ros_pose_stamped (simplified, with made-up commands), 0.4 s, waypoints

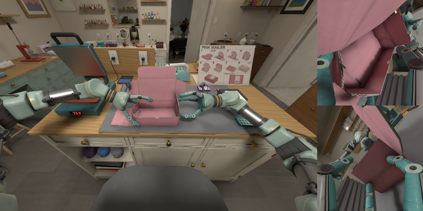R 511 -105 975, -4 100 -6, 15 -5 -99, 92, tips 0 -53 147, 46 25 146, -49 26 146. L 511 90 932, 6 -84 -54, -5 -54 84, 142, tips 0 75 147, 72 -42 143, -72 -40 144. Base. Head 1 41. Camera 108 1 1310, 75 1 -66, 2 -100 0
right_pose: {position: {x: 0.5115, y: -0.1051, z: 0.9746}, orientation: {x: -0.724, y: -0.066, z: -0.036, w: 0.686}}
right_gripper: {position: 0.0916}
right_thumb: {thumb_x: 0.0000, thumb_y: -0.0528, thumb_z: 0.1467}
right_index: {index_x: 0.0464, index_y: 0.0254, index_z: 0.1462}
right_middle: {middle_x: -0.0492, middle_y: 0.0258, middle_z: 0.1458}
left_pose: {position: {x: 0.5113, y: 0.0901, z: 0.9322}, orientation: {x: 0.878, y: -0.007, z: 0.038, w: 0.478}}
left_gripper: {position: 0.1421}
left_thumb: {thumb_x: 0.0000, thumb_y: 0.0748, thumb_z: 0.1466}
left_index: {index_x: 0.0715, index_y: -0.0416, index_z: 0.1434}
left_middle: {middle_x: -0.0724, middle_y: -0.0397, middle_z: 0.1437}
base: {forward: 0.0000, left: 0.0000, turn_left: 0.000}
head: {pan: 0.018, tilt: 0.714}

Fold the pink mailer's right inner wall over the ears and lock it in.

right_pose: {position: {x: 0.5121, y: -0.1040, z: 0.9641}, orientation: {x: -0.726, y: -0.065, z: -0.036, w: 0.683}}
right_gripper: {position: 0.0812}
right_thumb: {thumb_x: 0.0000, thumb_y: -0.0428, thumb_z: 0.1452}
right_index: {index_x: 0.0400, index_y: 0.0227, index_z: 0.1467}
right_middle: {middle_x: -0.0489, middle_y: 0.0282, middle_z: 0.1465}
left_pose: {position: {x: 0.5112, y: 0.0870, z: 0.9266}, orientation: {x: 0.874, y: -0.007, z: 0.038, w: 0.484}}
left_gripper: {position: 0.1291}
left_thumb: {thumb_x: 0.0000, thumb_y: 0.0751, thumb_z: 0.1462}
left_index: {index_x: 0.0165, index_y: -0.0307, index_z: 0.1464}
left_middle: {middle_x: -0.0106, middle_y: -0.0410, middle_z: 0.1430}
base: {forward: 0.0000, left: 0.0001, turn_left: 0.000}
